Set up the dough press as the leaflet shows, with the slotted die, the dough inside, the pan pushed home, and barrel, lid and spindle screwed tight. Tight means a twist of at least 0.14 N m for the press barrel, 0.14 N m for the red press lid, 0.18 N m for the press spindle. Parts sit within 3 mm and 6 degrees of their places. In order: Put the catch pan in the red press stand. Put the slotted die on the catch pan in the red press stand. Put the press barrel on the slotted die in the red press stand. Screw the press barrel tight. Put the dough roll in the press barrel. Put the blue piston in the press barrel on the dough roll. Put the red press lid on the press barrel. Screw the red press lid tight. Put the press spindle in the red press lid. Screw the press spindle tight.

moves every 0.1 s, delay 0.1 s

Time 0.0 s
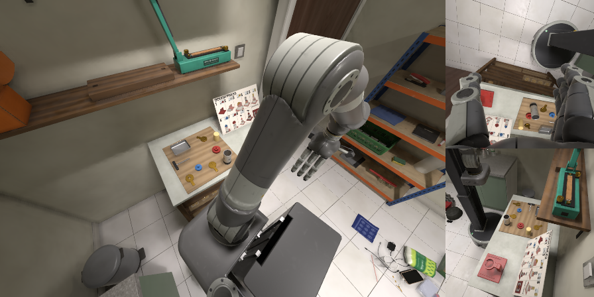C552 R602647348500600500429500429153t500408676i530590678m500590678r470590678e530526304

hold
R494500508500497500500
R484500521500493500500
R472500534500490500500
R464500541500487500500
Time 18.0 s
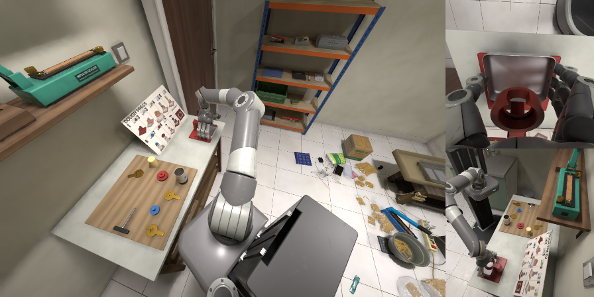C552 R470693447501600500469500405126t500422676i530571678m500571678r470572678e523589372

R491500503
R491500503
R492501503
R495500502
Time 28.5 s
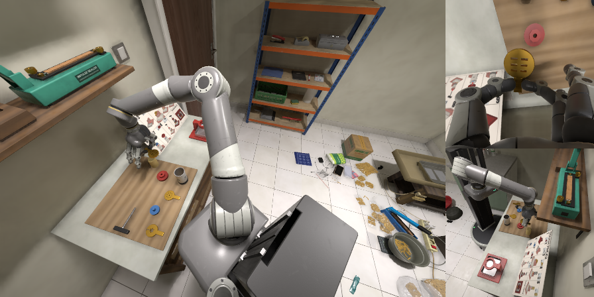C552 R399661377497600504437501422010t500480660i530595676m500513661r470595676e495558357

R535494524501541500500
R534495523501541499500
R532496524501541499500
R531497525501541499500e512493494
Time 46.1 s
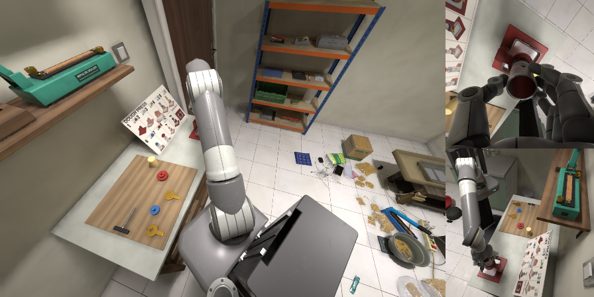C552 R464657449500600500600500494050t500467676i530524676m500539678r470525676e484561357

R501499501500553500500
R501499501500552500500
R501499501500549500500
R501499500501544500500
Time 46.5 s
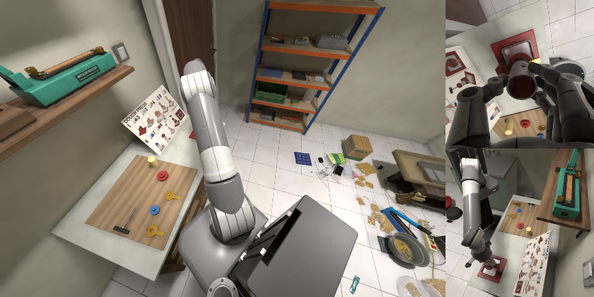C552 R464658450500600500572500431050t500467676i530524676m500539678r470525676e480562356

R501499500501536500500
R501499500500526500500
R501499500500513500500
hold
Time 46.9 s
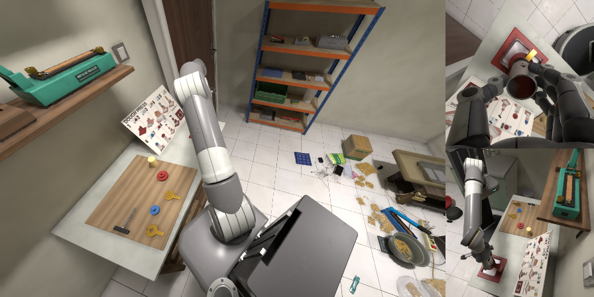C552 R464658450500600500531500405050t500467676i530524676m500539678r470525676e476563355

hold
Rt500511497m500486497r500497499
Rt500503500i500499500m500497500r500499500
R500499500500499500500t500499500i500501500m500501500r500501500
Rt500498500i500503500m500502500r500503500
R500500500500499500500t500497500i500504500m500503500r500504500
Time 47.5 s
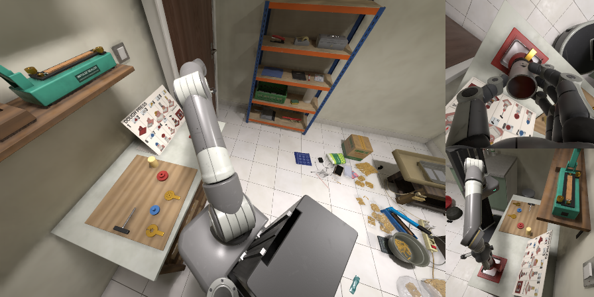C552 R464657450500600500531500405052t500465676i530524676m500540679r470526677e476563355

R500500500500496500500t500495499i500508500m500505499r500508500
R500500500500485500500t500489500i500516501m500510500r500518501
R499501499500472500500i500515501m500507499r500515501
R498501499500460500500i500511501m500502500r500510501e512498502
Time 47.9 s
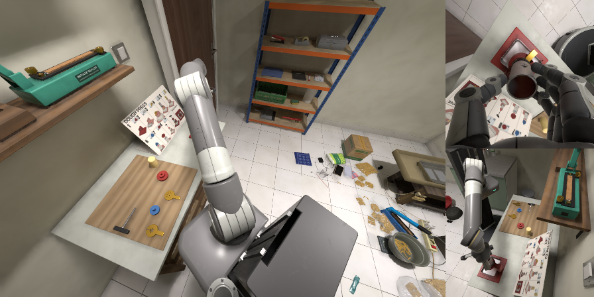C552 R464657450500600500541500409062t500460676i530533677m500546678r470534677e476563355

R498501498500452500500i500506501m500496500
R499500499500448500500m500495500
R499500498500447500500
R499500498500448500500
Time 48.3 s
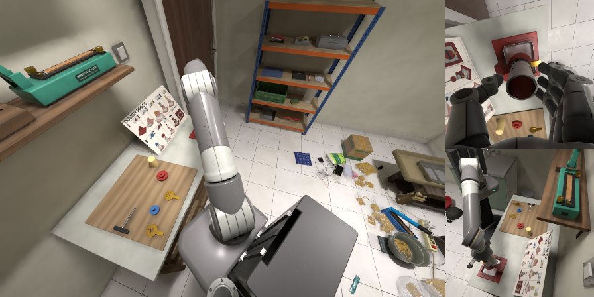C552 R464658450500600500591500457070t500454676i530544678m500547678r470544678e481562356

R500500498500448500500
R501500498500448500500
R501500498500448500500e515498502
R501499498500447500500
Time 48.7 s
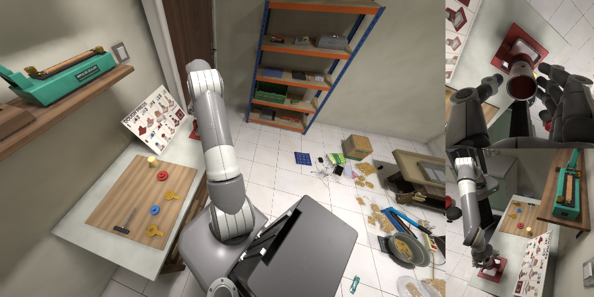C552 R464658449500600500589500546068t500454676i530544678m500545678r470544678e488560357

R502499499500447500500
R501500499500449500500
R501500499499450500500
R502500499499450500500
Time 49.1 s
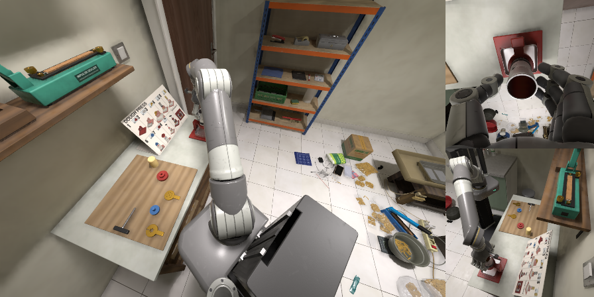C552 R464657448500600500528500596068t500454676i530544678m500545678r470544678e493560358

R502500500500450500500
R502500500500451500500
R502500501500450500500e513503504
R501500501500450500500
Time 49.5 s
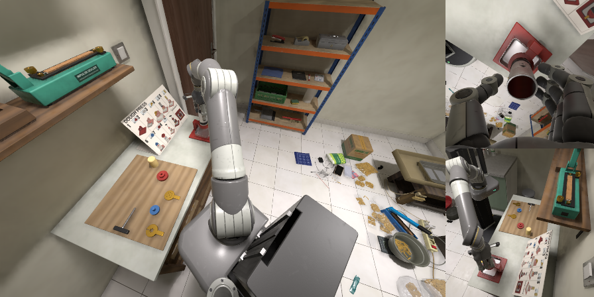C552 R465658448500600500453500588068t500454676i530544678m500545678r470544678e498561359

R502500501500450500500
R501500501500450500500
R500500502500450500500
R500500502500451500500
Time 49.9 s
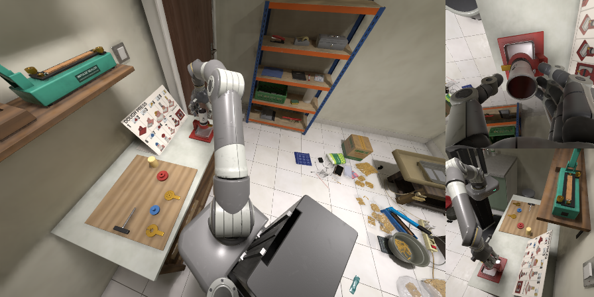C552 R465658449500600500408500539068t500454676i530544678m500545678r470544678e501562360

R500500501500450500500e514509506
R500501501500449499500e525516509
R500501502500449500500e529521512
R499500503500450500500e526523511
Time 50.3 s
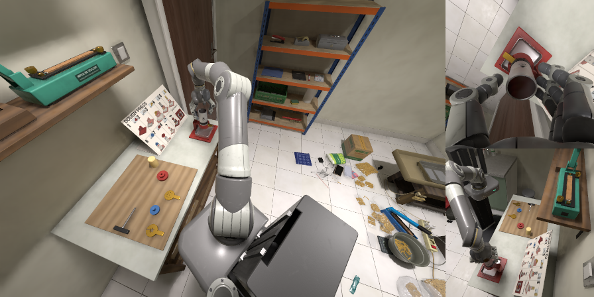C552 R465658449500600500407500463068t500453676i530544678m500545678r470544678e508566363

R499499502500452500500
R499499501500458500500
R498500500500466500500e502504502
R499501500500476500500
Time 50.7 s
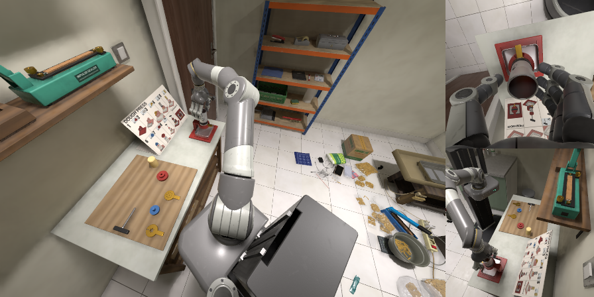C552 R465657450500600500461500408068t500453676i530544678m500545678r470544678e515573367

R500500500500489500500
hold
hold
hold
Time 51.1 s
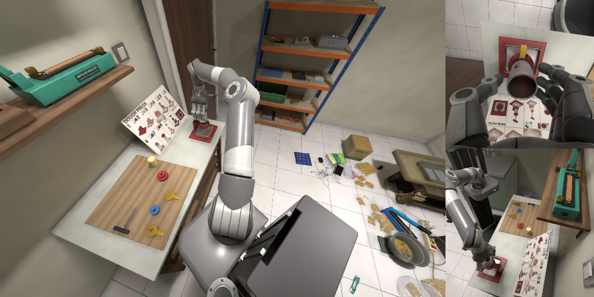C552 R465658450500600500476500403068t500453676i530544678m500545678r470544678e515574367

R500500501500501500500t500508500i500492500m500492500r500493500
Rt500512500i500488500m500488500r500488500
R500500500500501500500t500512500i500488500m500488500r500488500
R500500500500502500500i500494500m500499500r500494500
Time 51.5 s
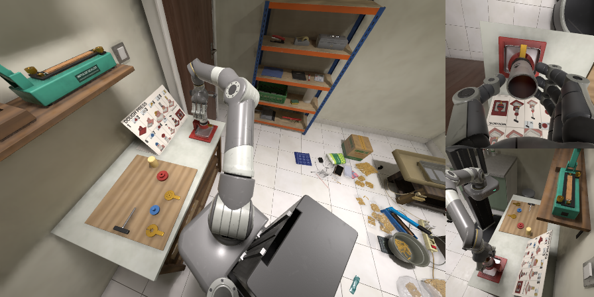C552 R465658450500600500475500403054t500462676i530535678m500540679r470535678e515574367

Rt500502499i500501499m500498499r500502500
R500501501501504500500t500507497i500499499m500494498r500500499
R501501500500513500500t500513495i500495498m500488497r500496498
R501500500500524500500t500514495m500489498r500494498
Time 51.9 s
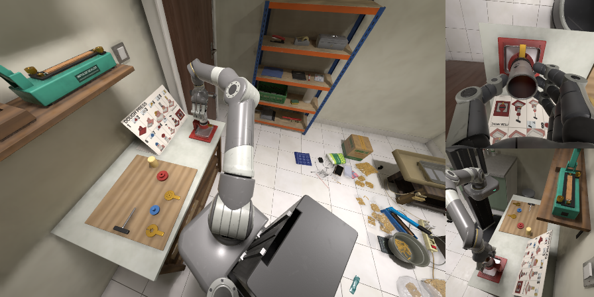C552 R465658450500600500465500406051t500466675i530532677m500540678r470533677e515573367

R501500499500538500500t500517496i500491499m500485498r500491499e490488495
R501499498500548500500t500515496m500484498e478479490
R500500497500551500500t500515496m500482497e471477488
R500500497500551500500t500516496i500495499m500481497r500496500e470480488
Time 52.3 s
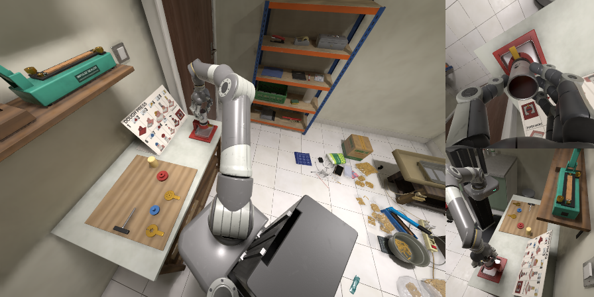C552 R466658450500600500414499449050t500468675i530527677m500540678r470526676e507566363

R500499498500551500500t500517496r500497499
R499499498500550499500
R499500498500550499500
R499500498500550500500
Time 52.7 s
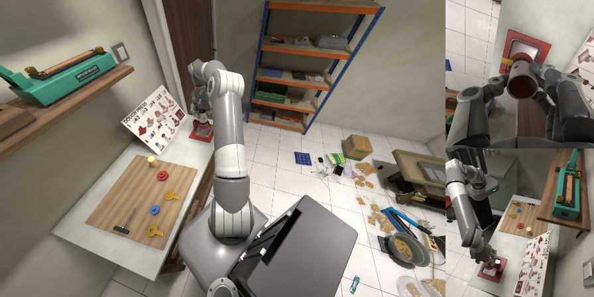C552 R466658449500600500403500524049t500468675i530526677m500540678r470525676e499562360

R498500498500550500500
R498500499500551500500
R498500499500550500500
R498500499500550500500
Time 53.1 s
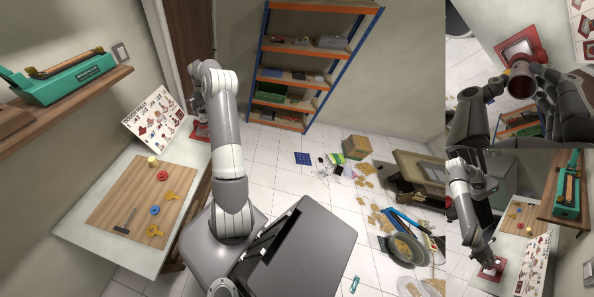C552 R465658448500600500440500580049t500467675i530526677m500540678r470525676e496561359

R498500500500550500500
R497500500500551500500
R498500501500551500500
R498500501500550500500
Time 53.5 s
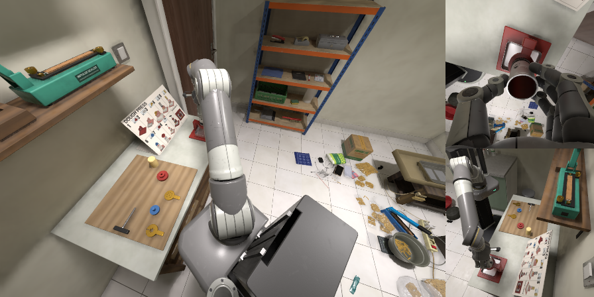C552 R464658448500600500514500599049t500468675i530526677m500540678r470525676e491560357

R498500502500550499500
R498500502500552499500
R499500502500552500500
R500500502500553500500e492502499
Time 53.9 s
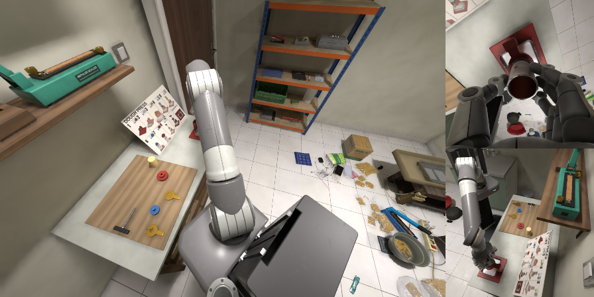C552 R464658449500600500586500551049t500468675i530526677m500540678r470525676e483561356

R500500503500553500500
R500500503500553500500
R501500502500552500500
R501500502500553500500
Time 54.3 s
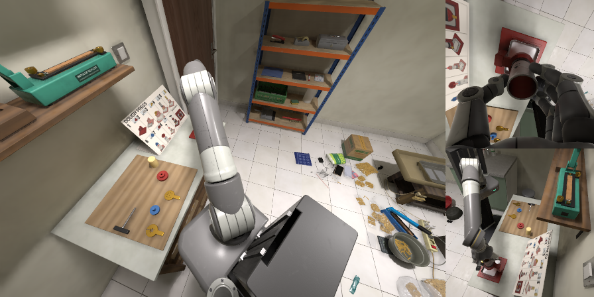C552 R463658449500600500596500472049t500468675i530526677m500540679r470525676e479562356

R502500502500552500500
R502500501500549500500
R502500501500543499500
R502500500500535499500
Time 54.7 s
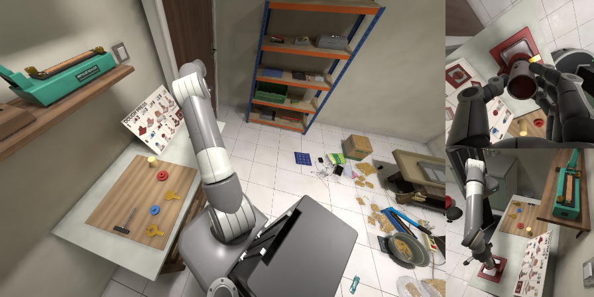C552 R464658450500600500552500414049t500468675i530526677m500540679r470525676e473564355

R501500500500525500500
R501500500500512500500
hold
hold
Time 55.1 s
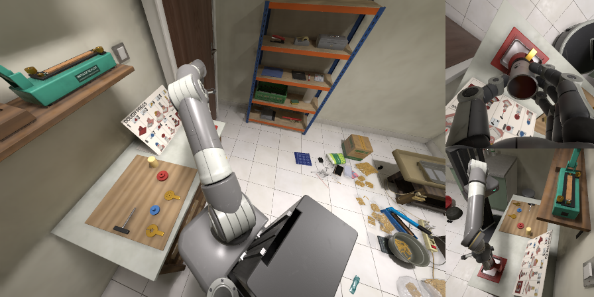C552 R464659450500600500531500405049t500468675i530526677m500540679r470525676e472565355

Rt500510497i500497499m500489498r500498499
Rt500502500i500499500m500498500r500499500
R501500499500499500500t500499500i500501500m500501500r500501500
Rt500498500i500503500m500502500r500503500
R500500500500499500500t500497500i500504500m500504500r500504500
R500500500500496500500t500494500i500510501m500506500r500510501
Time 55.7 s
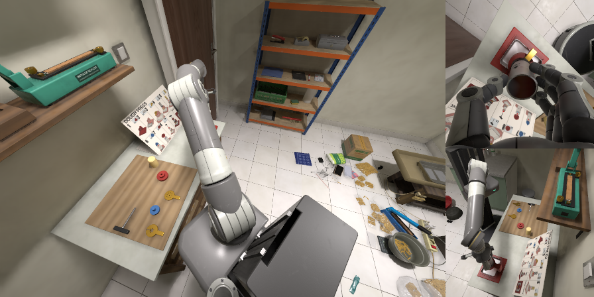C552 R464658450500600500532500405053t500465676i530527677m500542679r470526676e472565355

R500500500500485500500t500487500i500515501m500509500r500515501
R499500500500473500500t500489500m500505500r500514501
R498500499500462500500t500493500i500509500m500500499e512495501
R498500498500454500500t500497500m500496499
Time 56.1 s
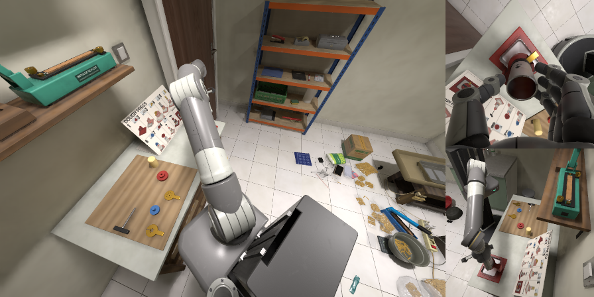C552 R464659450500600500552500415070t500456676i530540678m500549679r470540677e473565355

R499499498500450500500
R499499499500449501500m500497500
R499499499500449501500r500501500
R500500498500450500500
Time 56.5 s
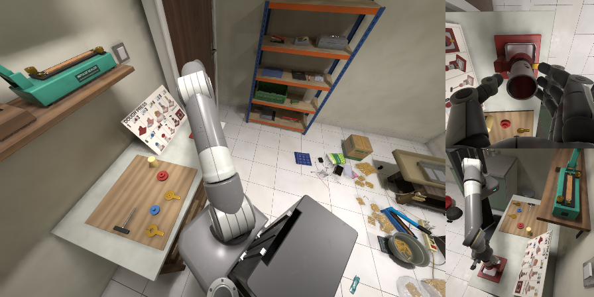C552 R464658450500600500596500473069t500454676i530544678m500546678r470543677e479562356

R500500497500450500500
R500500498500450500500
R502500499500450500500
R502500499500449500500
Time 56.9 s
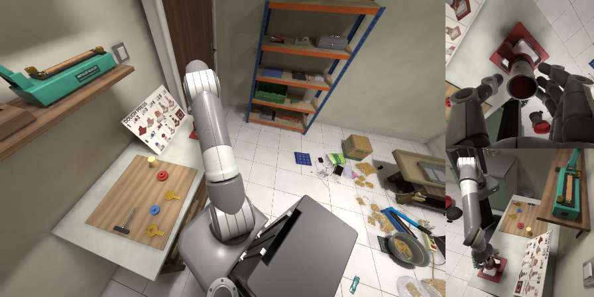C552 R464659449500600500582500557068t500454676i530544678m500545678r470544677e485561356

R501500499500449500500
R501499499500450500500e515500503
R502500499500453500500
R502500499500457500500
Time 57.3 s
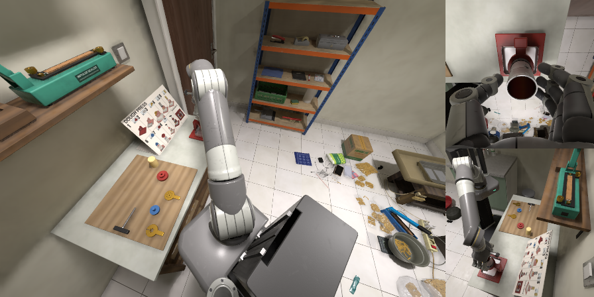C552 R464658448500600500518500598068t500454676i530544678m500545678r470544677e491560357

R501500499499464500500
R501500500499473500500
R501500501500485500500
hold
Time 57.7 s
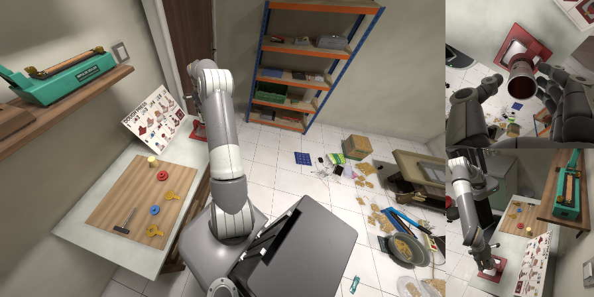C552 R465658448500600500469500595068t500454676i530544678m500545678r470544677e493560358

hold
hold
Rt500504500i500496500m500496500r500496500
R499500499500501500500t500512500i500488500m500488500r500489500
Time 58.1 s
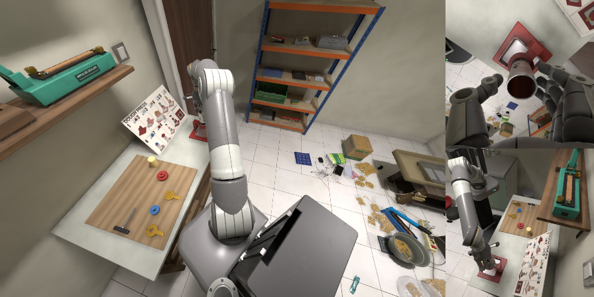C552 R465658448500600500468500595068t500454676i530544678m500545678r470544677e493560358

Rm500488500r500489500
R500500500500501500500t500512500i500488500m500493500r500489500
R500500499500502500500t500501499i500501500m500498499r500501500
R500500499500504500500t500509497i500498499m500493498r500499499
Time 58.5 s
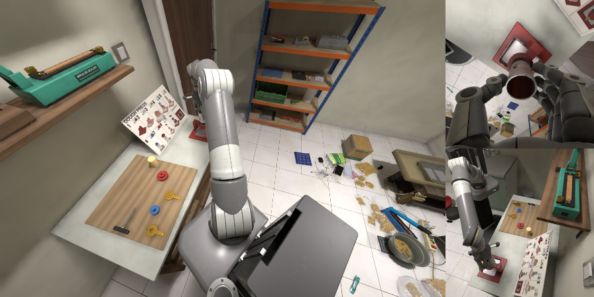C552 R465658448500600500469500595052t500464676i530532678m500539679r470532678e493560358

R500500499500511500500t500519493i500494498m500486497r500494498
R500500499500521500500t500526491i500488497m500482496r500488497
R499500500500533500500m500482496
R499500501500543500500t500527491i500490498m500475495r500489498
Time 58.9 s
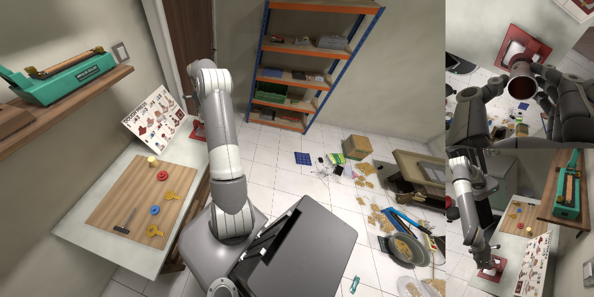C552 R464659448500600500501500600049t500468674i530525676m500540678r470527676e491560357

R499500501500547500500m500473494
R499500501499547500500
R499500501499547500500
R500500501500547500500t500527490e492502499
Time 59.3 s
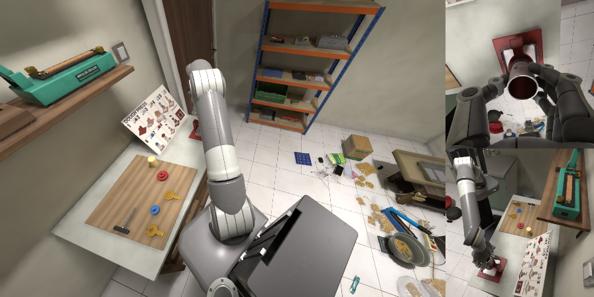C552 R464659448500600500560500580049t500468675i530523676m500540678r470526676e487560357

R500500501500547500500
R500500501500547500500
R501500501500547500500
R501500501500546501500
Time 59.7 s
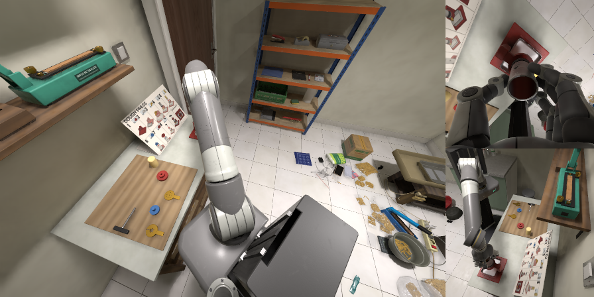C552 R463658449501600500599499511049t500468675i530523676m500540678r470526676e481561356

R501500501500541501500
R501500500500536500500
R501500500500529500500
R501500500500523501500
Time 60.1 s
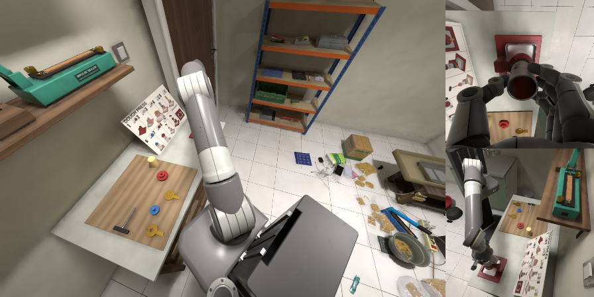C552 R464658450501600500592499461049t500468675i530523676m500540678r470526676e478562355

R501500499500518501500
R500500499500514500500i500497499r500489497
R500500499500509500500
hold
